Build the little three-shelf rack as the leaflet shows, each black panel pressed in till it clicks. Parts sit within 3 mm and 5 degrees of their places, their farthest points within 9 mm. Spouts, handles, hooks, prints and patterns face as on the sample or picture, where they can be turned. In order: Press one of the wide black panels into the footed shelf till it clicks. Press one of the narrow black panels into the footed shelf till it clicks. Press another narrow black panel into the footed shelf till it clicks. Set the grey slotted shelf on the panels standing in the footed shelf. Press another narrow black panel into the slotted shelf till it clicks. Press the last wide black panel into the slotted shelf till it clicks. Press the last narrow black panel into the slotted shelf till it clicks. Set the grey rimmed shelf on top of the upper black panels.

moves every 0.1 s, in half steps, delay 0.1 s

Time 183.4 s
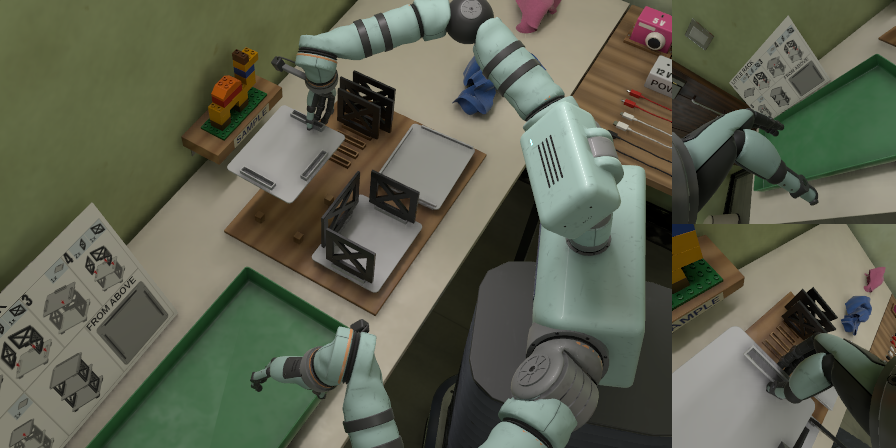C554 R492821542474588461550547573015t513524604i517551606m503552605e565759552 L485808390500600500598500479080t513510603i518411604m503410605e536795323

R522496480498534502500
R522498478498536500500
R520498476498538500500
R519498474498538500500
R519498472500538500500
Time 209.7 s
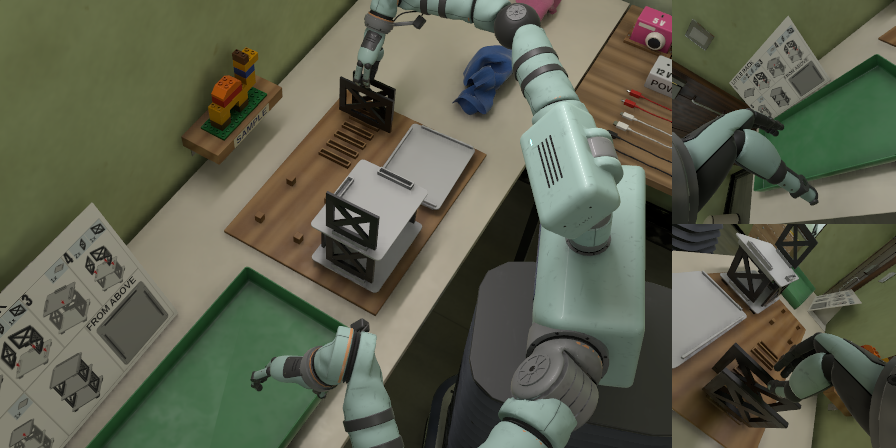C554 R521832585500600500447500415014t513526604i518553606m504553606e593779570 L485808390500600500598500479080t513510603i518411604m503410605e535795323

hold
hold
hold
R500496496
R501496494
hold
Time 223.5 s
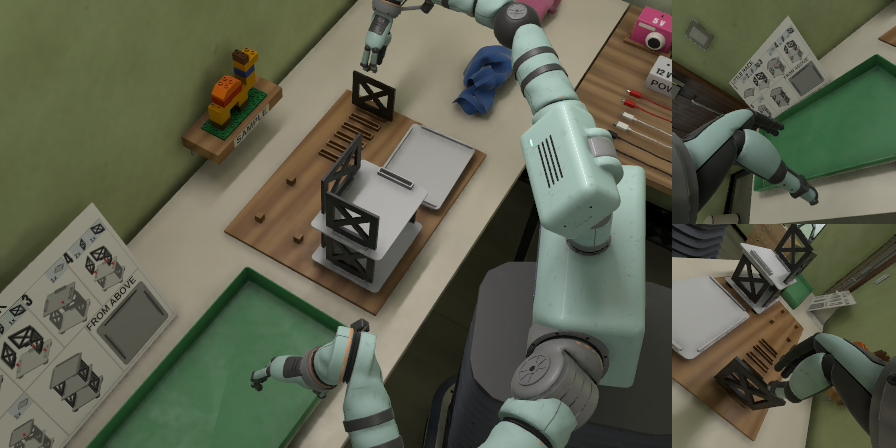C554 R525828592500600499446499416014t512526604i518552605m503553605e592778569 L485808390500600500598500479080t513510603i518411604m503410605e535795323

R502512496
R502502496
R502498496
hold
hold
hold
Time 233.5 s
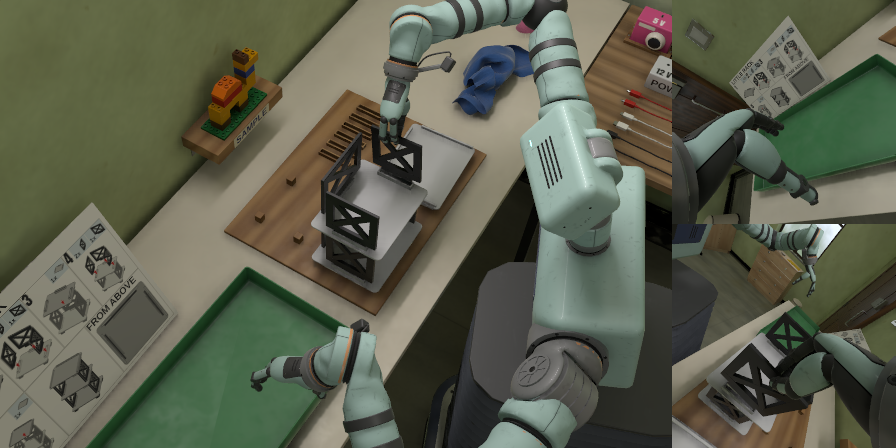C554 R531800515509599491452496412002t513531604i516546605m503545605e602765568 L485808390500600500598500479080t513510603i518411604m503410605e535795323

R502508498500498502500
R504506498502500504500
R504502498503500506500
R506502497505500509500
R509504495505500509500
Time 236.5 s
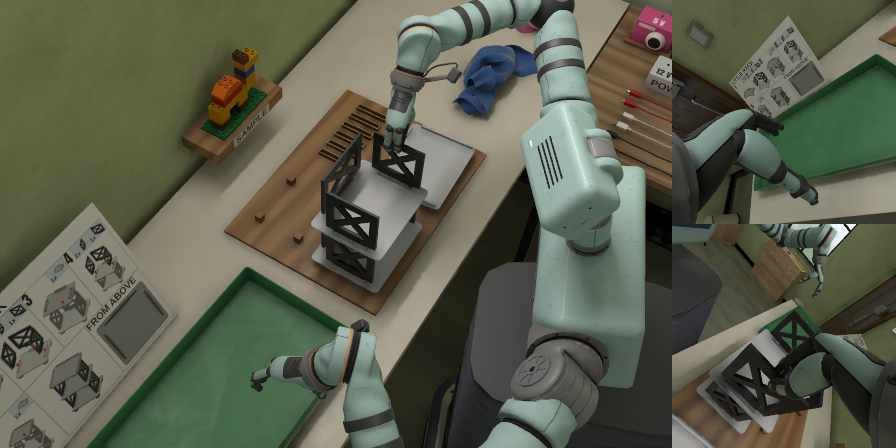C554 R532804514502600495455497411007t513528605i516548605m503547605e606765569 L485808390500600500598500479080t513510603i518411604m503410605e535795323

Rt500495500i501507500
hold
hold
R502494500
R502488500
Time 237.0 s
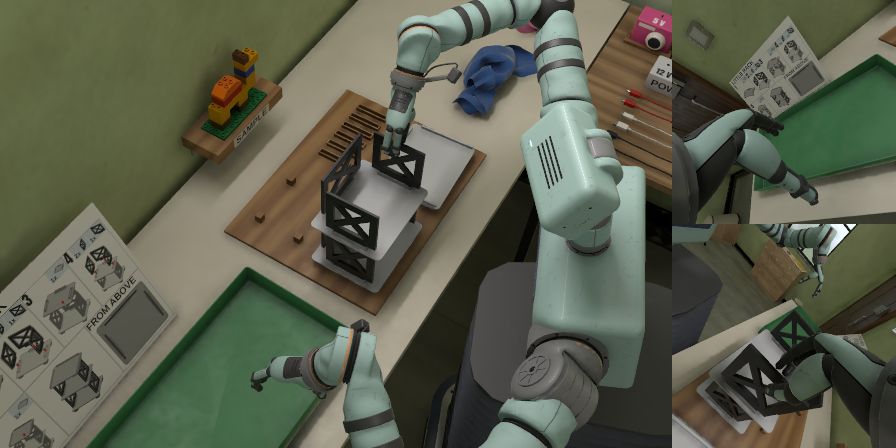C554 R533804514502600495455497411022t513522605i517557605m503556605e606765569 L485808390500600500598500479080t513510603i518411604m503410605e535795323

R502470500
R502452502
R504442504502494500500
R505440509502488500500
R511464515506476501500
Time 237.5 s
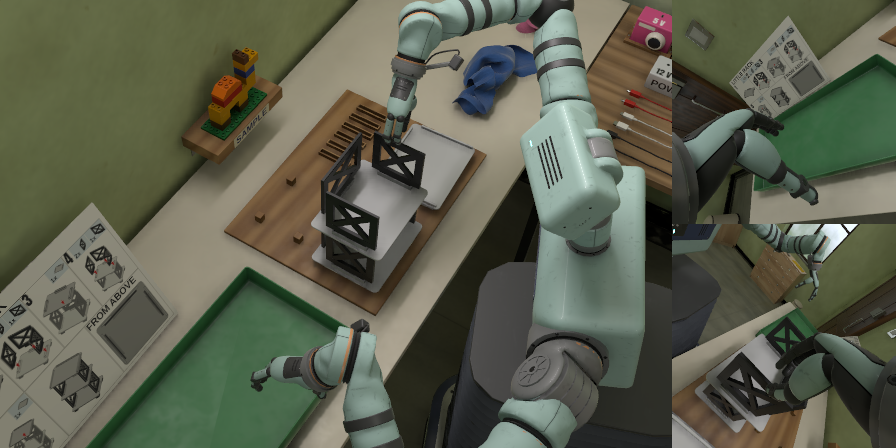C554 R533795515502600496456497410022t513522605i517557605m503556605e605764568 L485808390500600500598500479080t513510603i518411604m503410605e535795323

R516494522510464501500
R519516528512456501500
R521530532512450501500
R523534532514448501500
R523534530514446501500
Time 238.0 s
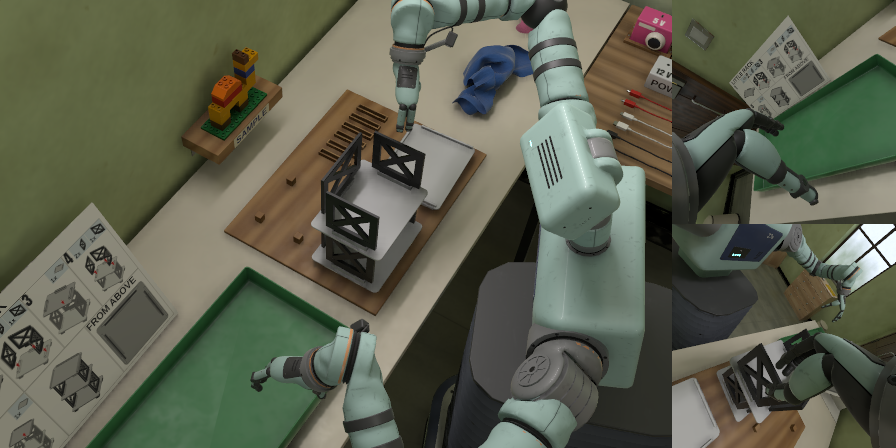C554 R536794522501600505490505401022t513522605i517557605m503556605e602765568 L485808390500600500598500479080t513510603i518411604m503410605e535795323

R523534530514446501500
R523536532516448502500e492498499
R523534532516448502500
R525534532514446503500
R525536532511446507500
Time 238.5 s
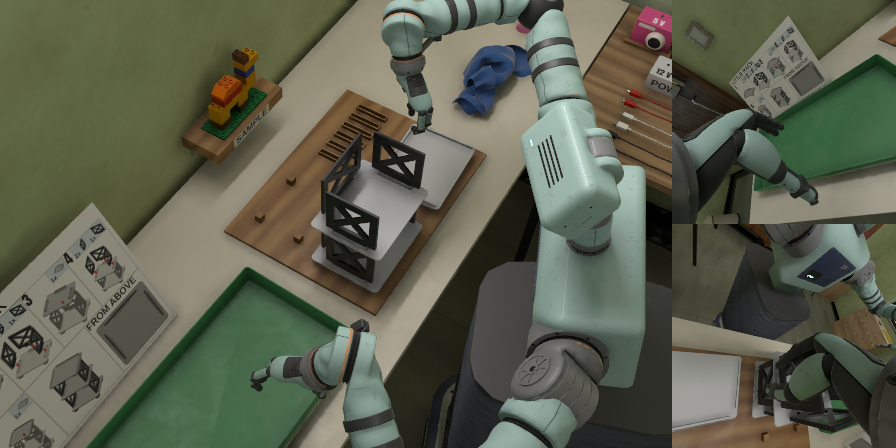C554 R542805531494598517539518410022t513522605i517557605m503556605e601765568 L485808390500600500598500479080t513510603i518411604m503410605e535795323

R525534534509448509500
R525534534507448511500
R525534534507448513500
R525534534507448513500
R525534534507446513500
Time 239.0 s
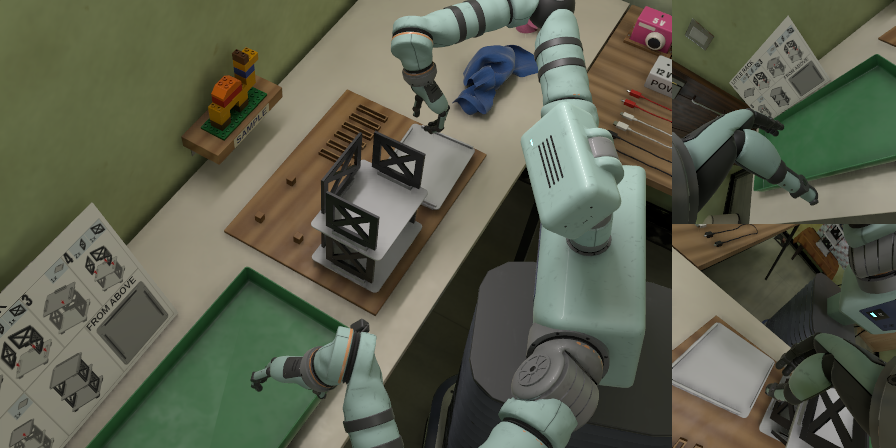C554 R548815541475595517575530442022t513522605i517557605m503556605e607764569 L485808390500600500598500479080t513510603i518411604m503410605e535795323

R525536534507446513500
R525536536507448513500
R523534536505448513500
R523534536503448512500
R525534536501448512500
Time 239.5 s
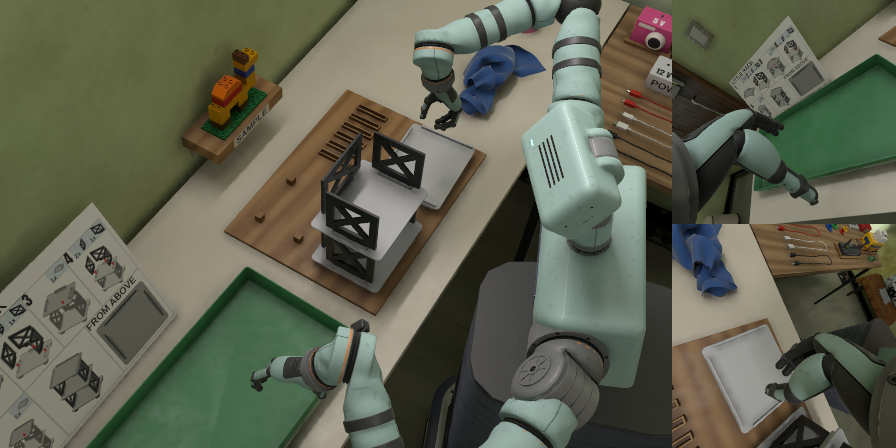C554 R553826551458591505590542487022t513522605i517557605m503556605e619762567 L485808390500600500598500479080t513510603i518411604m503410605e535795323

R524534538499448512500
R523534538497448512500
R521534538495448514500e531496489
R521534538493448513500
R523534538493448511500
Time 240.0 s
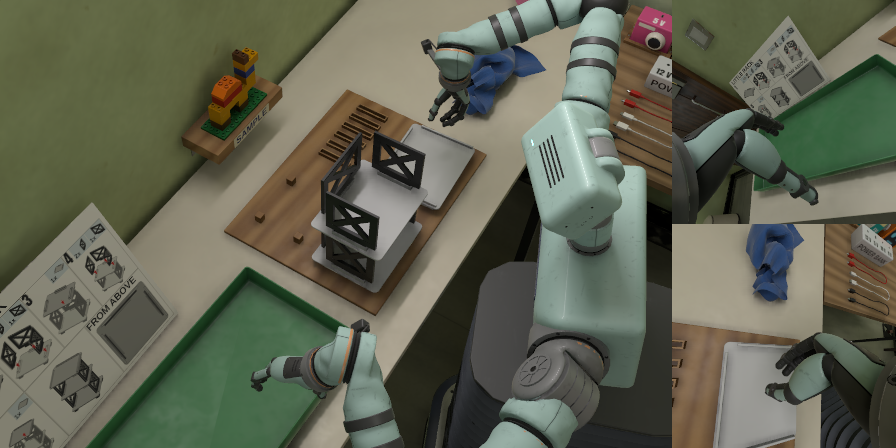C554 R559836561451585479579553530022t513522605i517557605m503556605e629758563 L485808390500600500598500479080t513510603i518411604m503410605e535795323

R523534538493448511500
R521534536493448511500
R519536534495450510500
R515538532495456510500
R512536521495468508500
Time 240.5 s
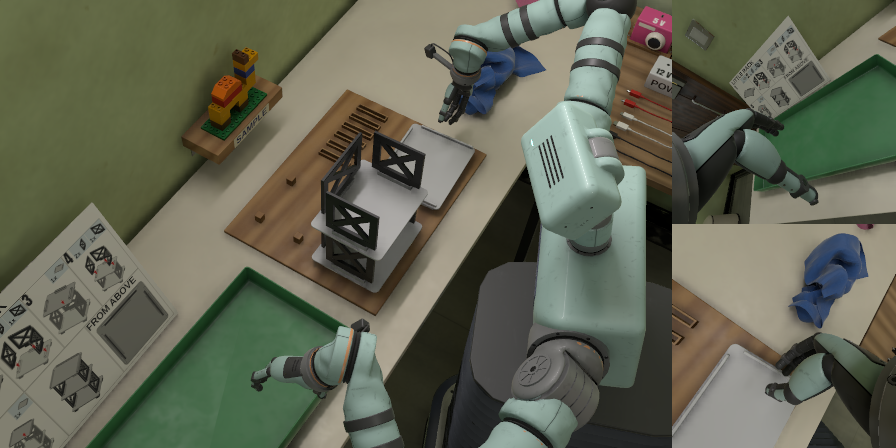C554 R565847571461577450550564558022t513522605i517557605m503556605e632758562 L485808390500600500598500479080t513510603i518411604m503410605e535795323

R509532513497480506500
R506522505500490502500
R504510500
R500502498
R500498498
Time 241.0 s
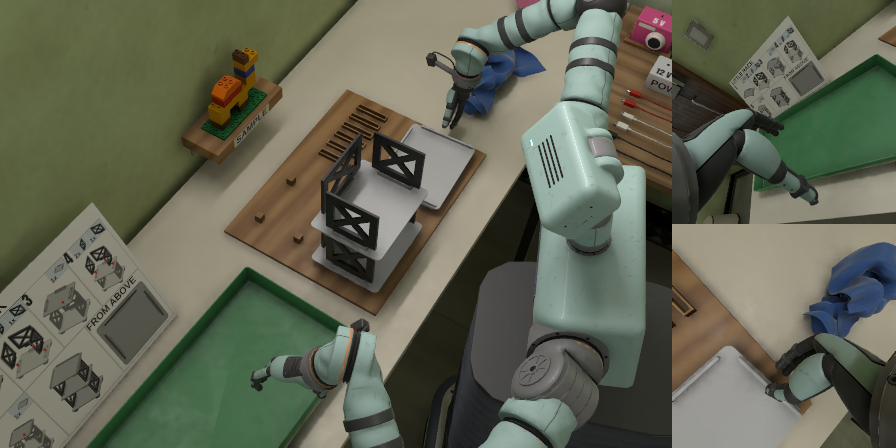C554 R567855574467574442537567564022t513522605i517557605m503556605e629760564 L485808390500600500598500479080t513510603i518411604m503410605e535795323

hold
hold
R500500496
R497506492
R495510489
R495510487
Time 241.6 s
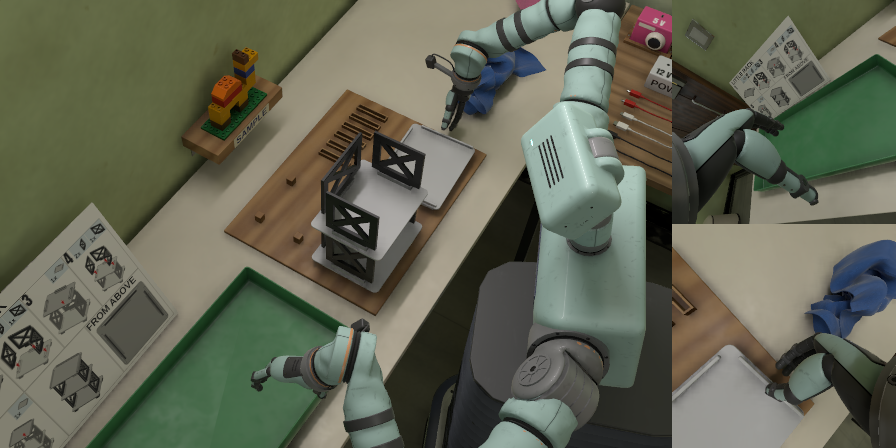C554 R566856573467574442537567564022t513522605i517557605m503556605e628761565 L485808390500600500598500479080t513510603i518411604m503410605e535795323

R495512487
R495510487
R497506490
R499504494
R500502496
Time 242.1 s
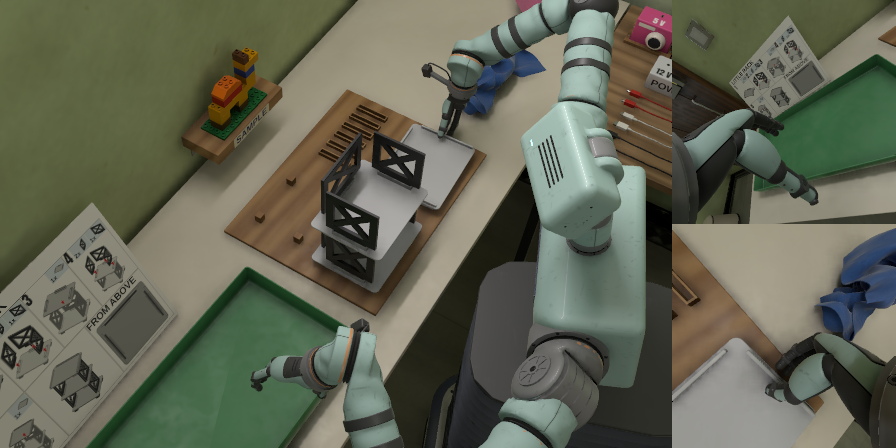C554 R564860570467574442537567564022t513522605i517557605m503556605e625762566 L485808390500600500598500479080t513510603i518411604m503410605e535795323

hold
hold
Rt500504500i500497500m500498501
Rt500507500i500495500m500496501
Ri500495500m500495500
Rt500506500i500495500m500494500
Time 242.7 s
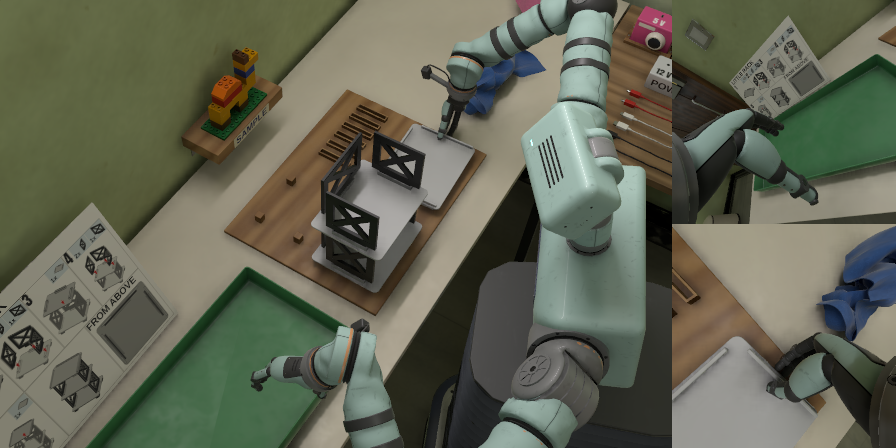C554 R564860570467574442537567564015t513526605i517553605m503554606e625763566 L485808390500600500598500479080t513510603i518411604m503410605e535795323

Rt500505500i500495500m500494500
Rt500500499i500495500m500494500
Ri500496500m500499500
Rt501509497i500496498m501497498
Rt502518494i500493496m501496497
Rt502522492i499490495m501494497
